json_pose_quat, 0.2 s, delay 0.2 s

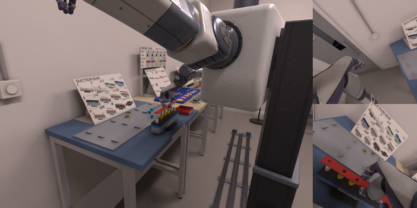R 435 -130 978, 0 0 -100, 98 19 0, 17, tips 15 31 124, 24 62 125, 7 62 125, -10 43 56, -22 42 51. L 354 353 1378, 0 0 -100, -88 -48 0, 96, tips 15 12 123, 21 -106 124, 4 -106 125, -13 -107 122, -28 -104 102. Base. Camera -115 624 1257, 62 -74 -28, -77 -64 1
{"right": {"position": [0.435, -0.130, 0.978], "rotation": [0.001, 0.635, 0.772, 0.000], "gripper": 0.017, "thumb": [0.015, 0.031, 0.124], "index": [0.024, 0.062, 0.125], "middle": [0.007, 0.062, 0.125], "ring": [-0.010, 0.043, 0.056], "little": [-0.022, 0.042, 0.051]}, "left": {"position": [0.354, 0.353, 1.378], "rotation": [0.001, 0.860, -0.510, 0.001], "gripper": 0.096, "thumb": [0.015, 0.012, 0.123], "index": [0.021, -0.106, 0.124], "middle": [0.004, -0.106, 0.125], "ring": [-0.013, -0.107, 0.122], "little": [-0.028, -0.104, 0.102]}, "base": [0.000, 0.000, 0.000]}

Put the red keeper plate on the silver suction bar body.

{"right": {"position": [0.438, -0.132, 0.975], "rotation": [0.002, 0.635, 0.772, 0.003], "gripper": 0.002, "thumb": [0.017, 0.050, 0.117], "index": [0.022, 0.053, 0.122], "middle": [0.006, 0.054, 0.121], "ring": [-0.011, 0.043, 0.055]}, "left": {"position": [0.353, 0.353, 1.378]}}
